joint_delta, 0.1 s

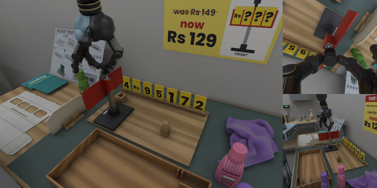R joints 49 14 44 129 1 34 -135, 560 -34 1109, 14 15 -98, -61 79 3, 25, tips 0 -24 175, 30 95 176, 0 24 177, -30 102 174. Torso joints 574. Camera 262 -505 1349, 58 58 -57, 68 -73 -5

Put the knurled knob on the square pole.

R500503499500498498500486t500518493i500500500m500473489r500506496
